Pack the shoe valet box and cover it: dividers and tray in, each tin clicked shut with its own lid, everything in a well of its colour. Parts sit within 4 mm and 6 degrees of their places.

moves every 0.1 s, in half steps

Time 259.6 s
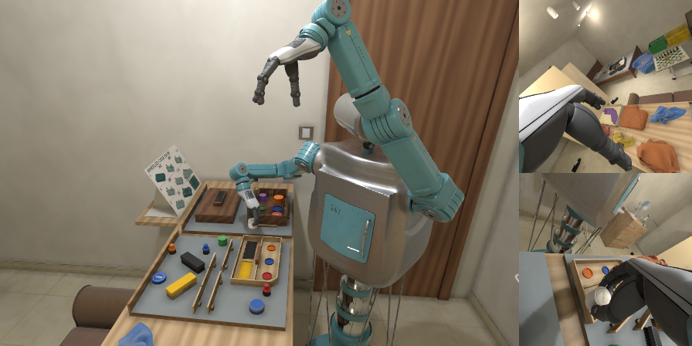C523 R490684550499600499551500414033t515522624i524570625m507571625e535647602 L511533426485598488575519564096t515512623i521394624m504394625e577549439

R515496609502468501500e526466524
R515498609501468498500e522454529
R513498610503468499500e517460523
R513500610503468499500e516470516
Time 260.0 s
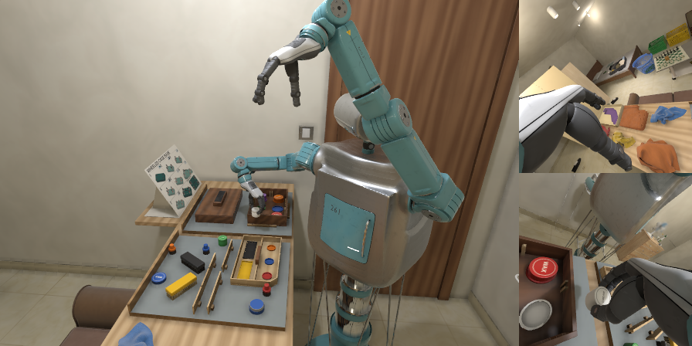C523 R493683572499600499570500428033t515522624i524570625m507571625e540639607 L511533426485598488575520564096t515512623i521394624m504394625e577549439

R514500606503470499500e513474513
R512502593502474501500e511478510
R510502575502478501500e507474511
R506502544
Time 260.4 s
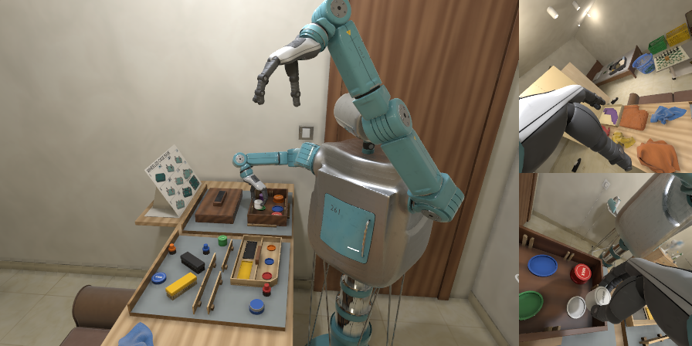C523 R495683590499600498581500442033t515522624i524570625m507571625e542634609 L511532426485598488575520564096t515512623i521394624m504394625e577549439

R503500516503496499500
hold
hold
R502534501498500512500
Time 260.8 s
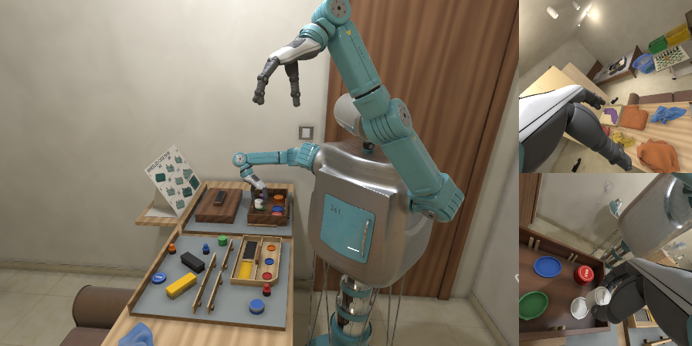C523 R495684591498600499582501443033t515522624i524570625m507571625e542633609 L511533426485598488575519564096t515512623i521394624m504394625e577549439

R502564501495500521500
R504566501495500521500
R504550501496500518500
R504532501
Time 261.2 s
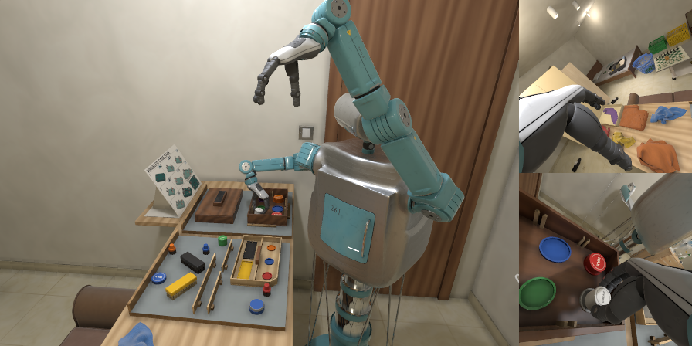C523 R495696591484599495581510442033t515522624i524570625m507571625e549639607 L511533426485598488575519564096t515512623i521394624m504394625e577549439

R504516501499500504500
R508508501
R512506502501500498500
R504506499502500488500
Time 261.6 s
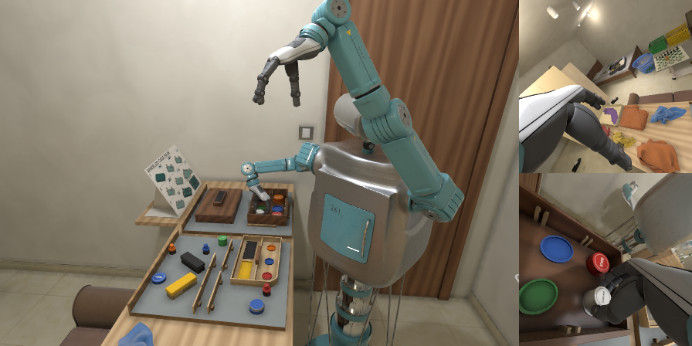C523 R497698591485599495581510442033t515522624i524570625m507571625e551639607 L511532426485598488575520564096t515512623i521394624m504394625e577549439

R494506498503500478500
R490506499503500478500
R490504499503500484500
R494502500
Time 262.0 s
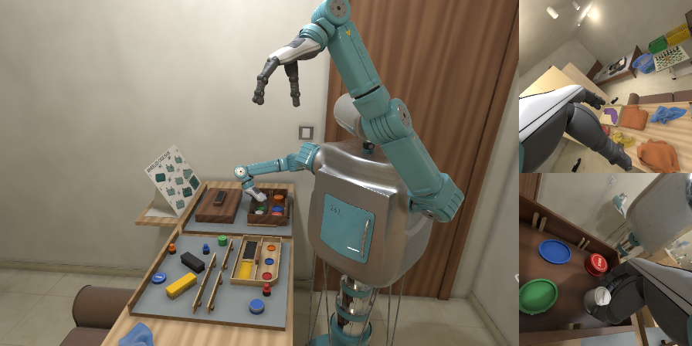C523 R496699591499600498582500443033t515522624i524569625m507570625e542639607 L510533426485598488575519564096t515512623i521394624m504394625e577549439

R498502499501500498500
hold
hold
R500500500t502512498i499495499m499494498
Rt501504500i500498500m500498500
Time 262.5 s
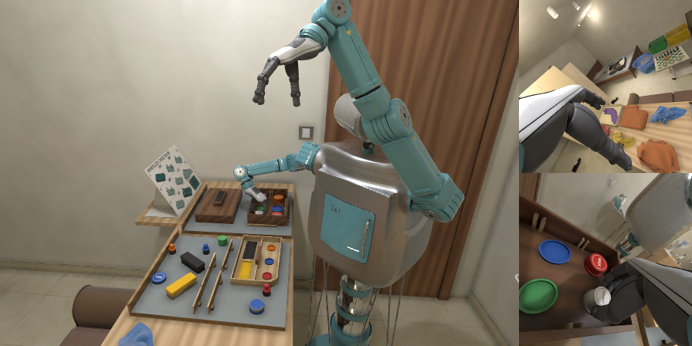C523 R496699591499600498582500443033t516522624i524570625m506570625e542639607 L511533426485598488575519564096t515512623i521394624m504394625e577549439

R500498500t500499500i500501500m500501500
R500496500t500499500i500501500
R500494500t500498500i500502500m500502500
R500490500t500498500i500502500m500503500
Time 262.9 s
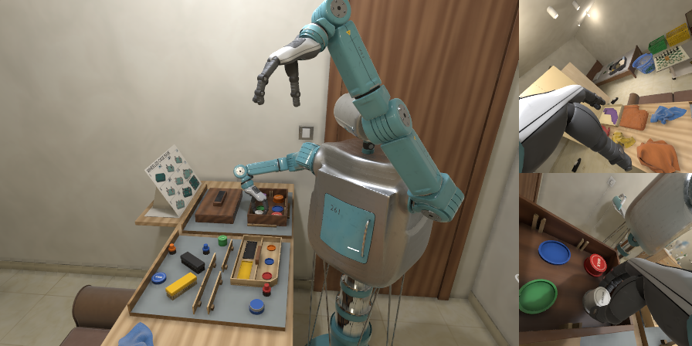C523 R496698591499600498582500443037t516519625i524572625m507572625e542638607 L511533426485598488575519564096t515512623i521394624m504394625e577549439

R500476500t500495500i500506500m500506500
R500464500i500506500
R500456500t500497500m500504500
R500454500
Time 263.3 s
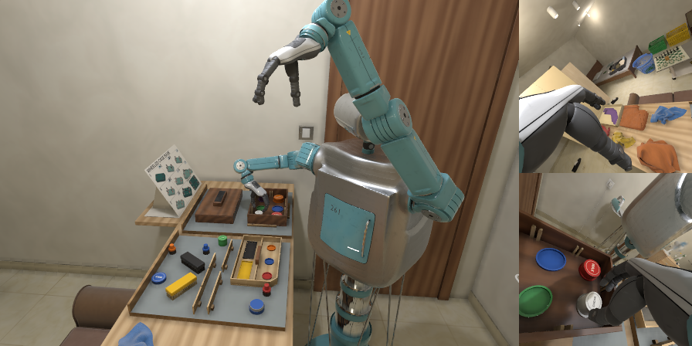C523 R496690591499600498582500443047t515515625i524577625m507578625e542637608 L511533426485598488575520564096t515512623i521394624m504394625e577549439

R499470502
hold
R500500500
hold
R500498500t500504500i500497500m500497500
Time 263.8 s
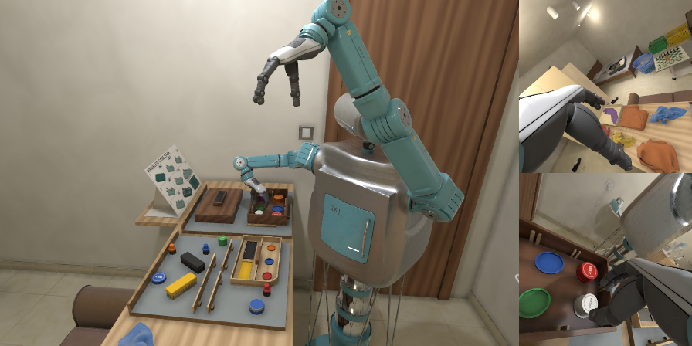C523 R496688591499600498582500443048t515515625i524578625m507578625e542636608 L511533426485598488575519564096t515512623i521394624m504394625e577549439

R500490500t500510500i500491500m500491500
R500484500t500513500i500488500m500488500
R500488500t500503500i500499500m500499500
Rt500507498i499497499m500497499
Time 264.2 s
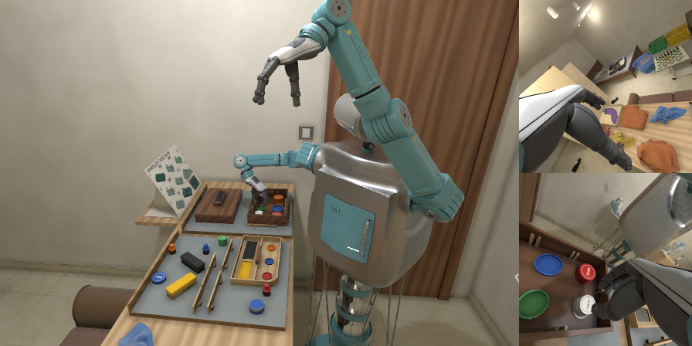C523 R496685591499600498582500443030t515525625i524570625m507570626e543635609 L511533426485598488575519564096t515512623i521394624m504394625e577549439

Rt500503500i500496500m500496500
Rt500504499i500496499m500496499
Rt500508498i500495499m500495498
Rt500499500i500501500m499500500 B500500501
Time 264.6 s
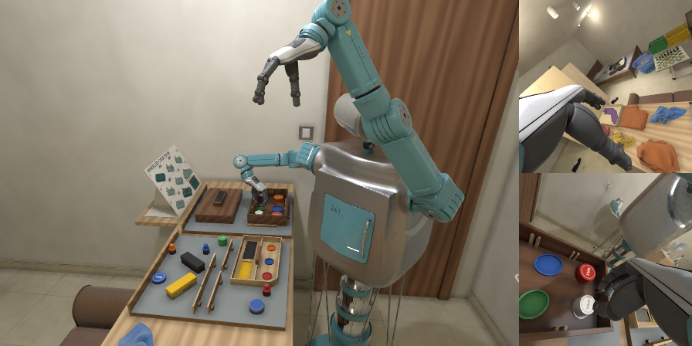C523 R496685591499600498582500443019t516531623i524565624m507565624e543635609 L511533426485598488575519564096t515512623i521394624m504394625e577549439

Rt500503499i500498500m500498500 B503501508
Rt500497501i500501501m500501501 B507504522
R499498497t500501500 B511507538
Rt500506499i499497499m500497499 B515510551
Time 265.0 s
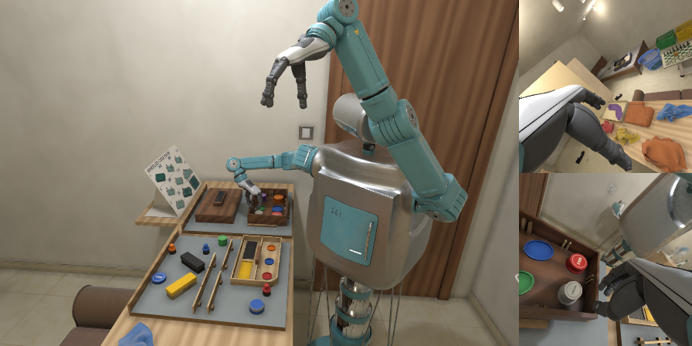C523 R487685579499600498586500450020t515530623i524566625m506566625e535635602 L516532416486598486569520570096t515512623i521394624m504394625e580549435

Rt500499500i500499500m500500501 B519511561
Rt500503499i500497499m500497499 B521512567
Rt500495502i500501501m500501501 B521513570
Rt500497501 B520513568
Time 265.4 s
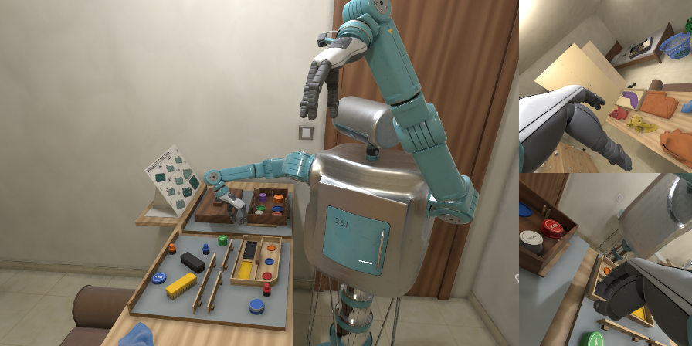C523 R470685544500600498595500468018t515531624i524564625m506564625e513635579 L531533391489598484553519582096t515512623i521394624m504394625e590549424

B518512563
B516510555
B513508543
B509505528
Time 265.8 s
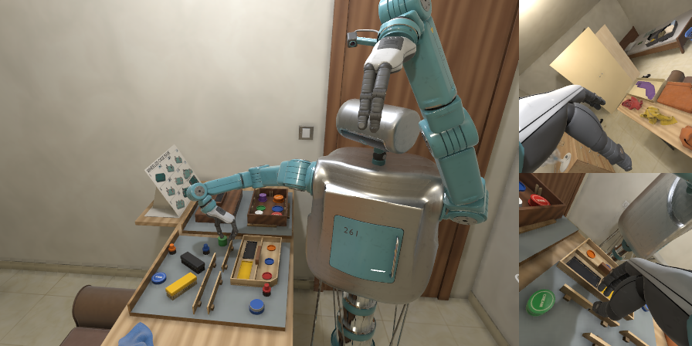C523 R463685517500600498599500483021t515529624i523565626m506565625e498635555 L547533375492598483540519590096t515512623i521394624m504394625e601549416

B504502513
hold
hold
hold
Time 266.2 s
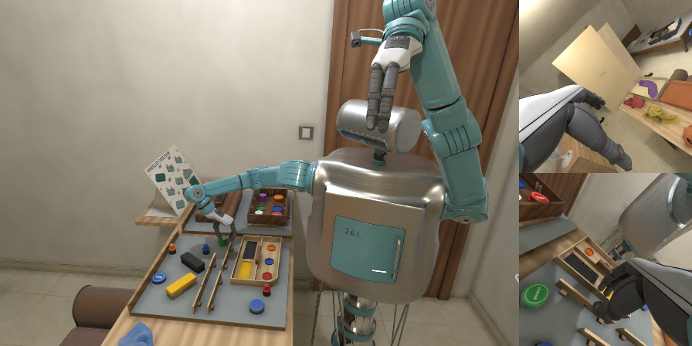C523 R462685516500600497599500485021t515529624i523565626m506565625e497635552 L548532375492598482539520590096t515512623i521394624m504394625e602549415

hold
R491510476
R482520454500498500500
R474526430502498501500
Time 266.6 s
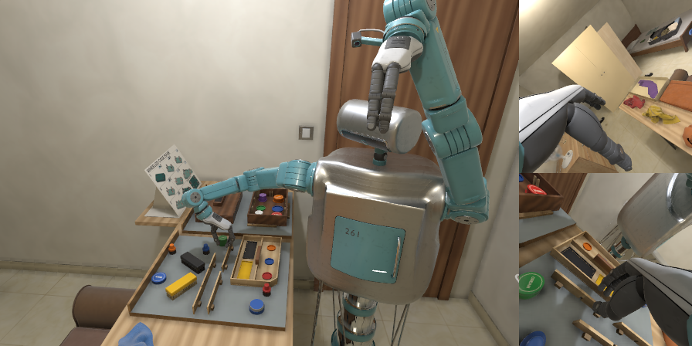C523 R460688509500600498599500485021t515529624i523565626m506565625e493636550 L548532374492598482539520590096t515512623i521394624m504394625e602549415

R468522415502498501500e438498453
R466506408502496501500e426472451
R466488408e425462447
R469470413500498500500e434464446
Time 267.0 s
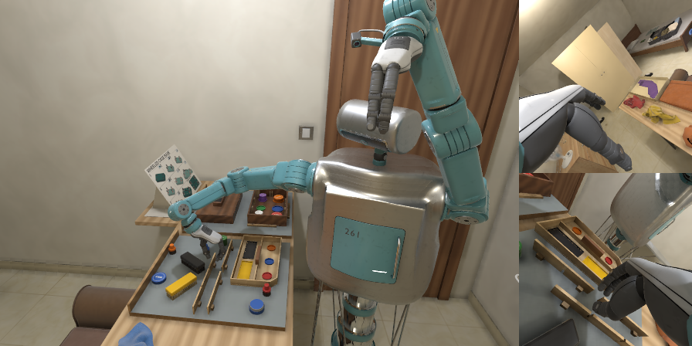C523 R453688490500600500599500487021t515529624i523565626m506565625e478632539 L548532374492598482539520590096t515512623i521394624m504394625e602549415

R471454420500498500500
R476452435
R483458450500498500500
R490476473
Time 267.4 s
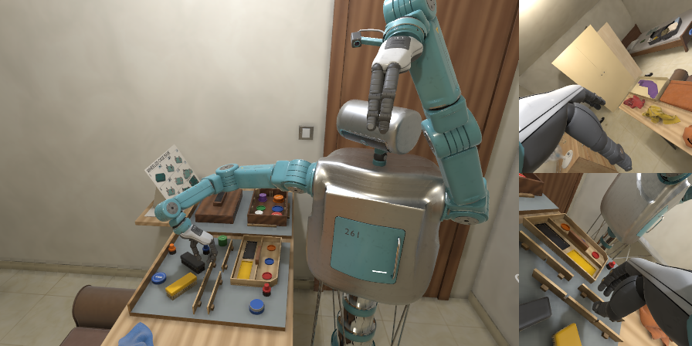C523 R448679477500600500599500489021t515529624i523565626m506565625e468625529 L548532374492598482539520590096t515512623i521394624m504394625e602549416

hold
R500500500
hold
R500502500 L500502500
R500512500e508540496 L499512497e496514492
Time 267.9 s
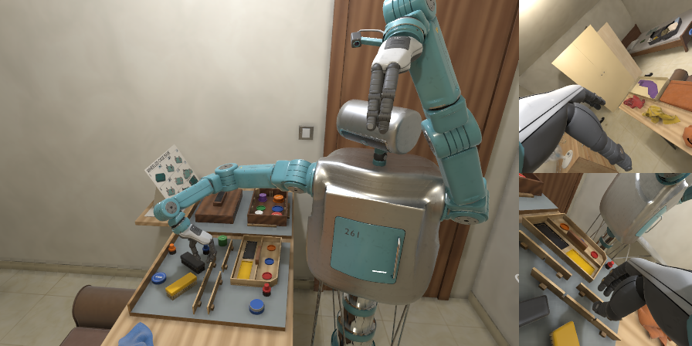C523 R448679476500600500599500489021t515529624i523565626m506565625e468624528 L548533374492598482539520590096t515512623i521394624m504394625e602549415

R500528500e514586490 L499528496e493532491
R500544500e516608484 L497544497e491550482
R500550500e512594483 L498550499e499552472
R501544498e506568489 L502546501e510542476
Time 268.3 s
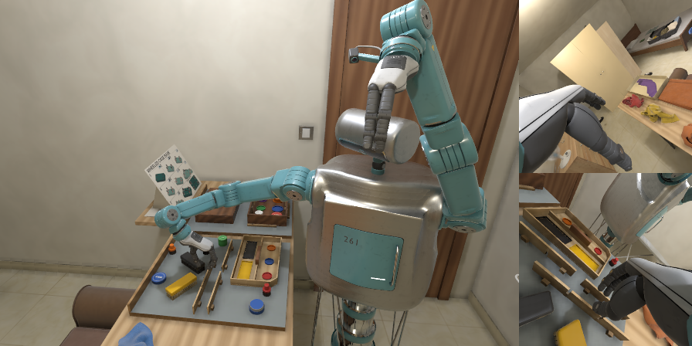C523 R448687476500600500599500489021t515529624i523565626m506565625e471643526 L548541373492598482539520590096t515512623i521394624m504394625e601558411

R500530500e501542496 L503532503e515526494
R501514503e500520500 L504512506e509508503
hold
R500500500
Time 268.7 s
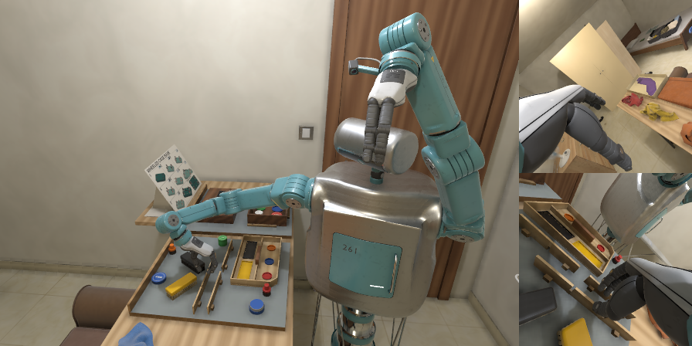C523 R448691477500600500599500489021t515529624i523565626m506565625e471649525 L549545374492598482539520590096t515512623i521394624m504394625e603561410

hold
hold
R500526500t500502500i500497500m500498500e499494504
R499546502t500504500i500495500m500495500e496486505
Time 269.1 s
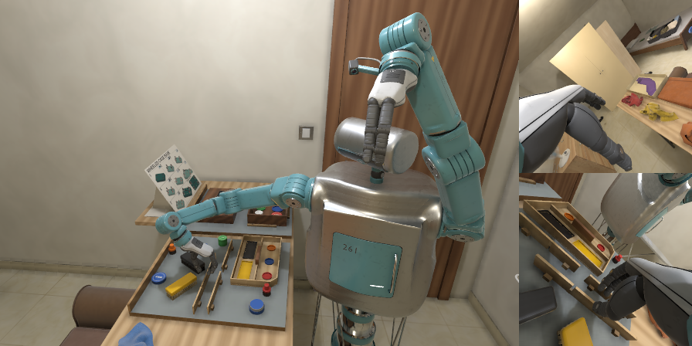C523 R448692476500600500599500489021t515529624i523565626m506565625e471648525 L548545374492598482539519590096t515512623i521394624m504394625e603561410

R499548502t500504500i500495500e494480504
R499534502t500504500i500494500m500495500e491480501
R500520500t500504500i500494500m500495500e496490501
Ri500494500m500495500e498498499
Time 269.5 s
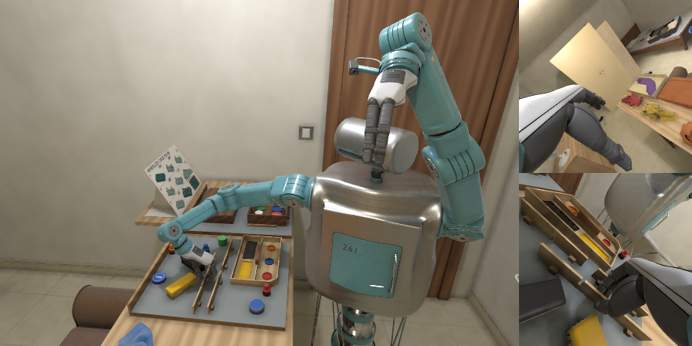C523 R448701477500600500599500489009t515534624i523557626m506559625e470645526 L548545374492598482539519590096t515512623i521394624m504394625e603561410

Rt500503500i500494500m500495500
Rt500504501i500495500m500495500
Rt500504500i500498499m500495500
Rt500503499i499496499m500499499
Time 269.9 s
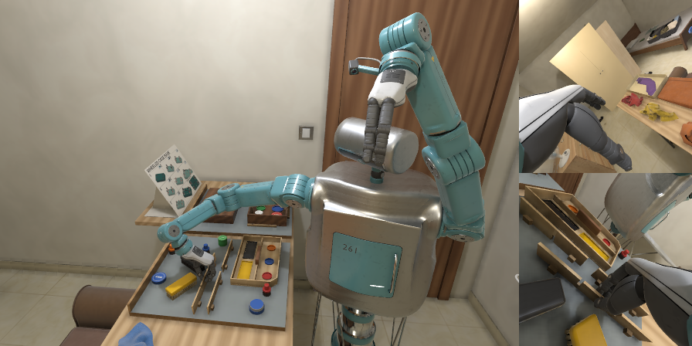C523 R448701477500600500599500489002t515536625i524553626m506553626e470645526 L549545374492598482539520590096t515512623i521394624m504394625e603561410

Rt501510496i499494497m500497497
Rt501516493i498491496m499494495
Ri498491496
Rt501516494i497490496m499492497
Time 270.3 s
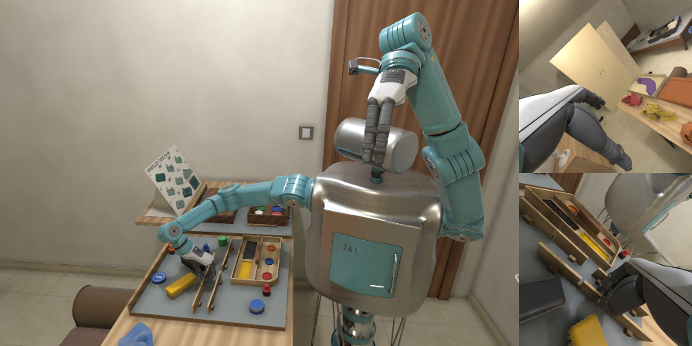C523 R448701477500600500599500489000t515538624i524553626m506553624e470645526 L548545374492598482539520590096t515512623i521394624m504394625e603561410

R499498502
R499488502
R498474499e495484502
R498454499e491464507
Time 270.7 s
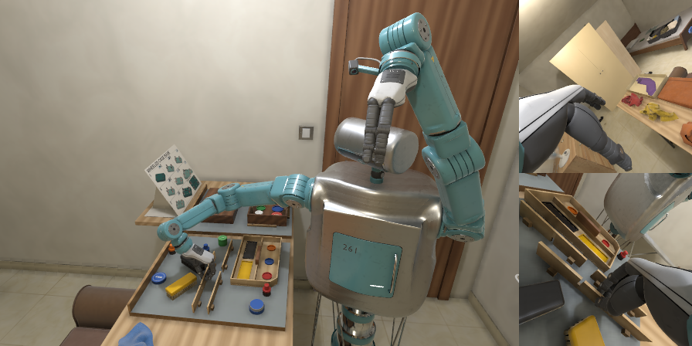C523 R448698477500600500599500489000t515537624i524552626m506553625e470644527 L548545374492598482539519590096t515512623i521394624m504394625e603561410

R500440500e491460507
R502438501e495472507
R500442500e495478502 L500500500
R500444500e494480500
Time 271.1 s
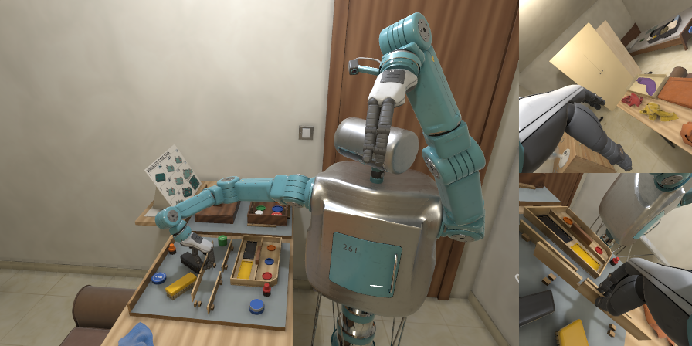C523 R448686477500600500599500489000t515537624i524552626m506553625e468637528 L549545374492598482539519590096t515512623i521394624m504394625e603561410

R500448500e496484501
R500468500
hold
hold
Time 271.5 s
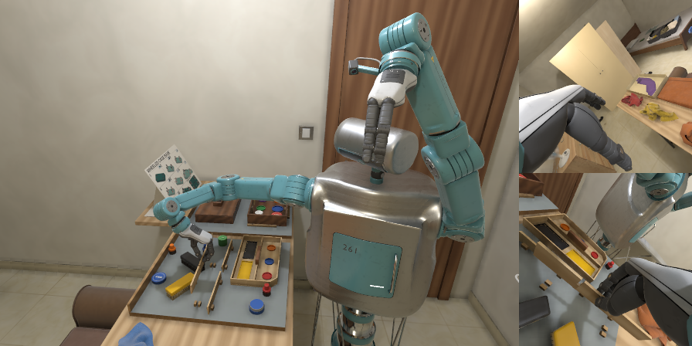C523 R448678477500600500599500489000t515537624i524552626m506553625e468635528 L548545374492598482539519590096t515512623i521394624m504394625e603561411

hold
R500500500 B500500495
B500500483
B499501466
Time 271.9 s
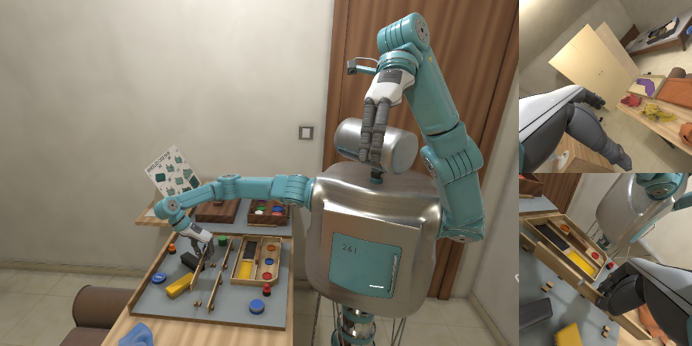C523 R448678480500600500599500487000t515537624i524552626m506553625e469635531 L546545375492598482541519589096t515512623i521394624m504394625e602561410

Rt503516494 B499501450
B500502440
B500502436
B500502439
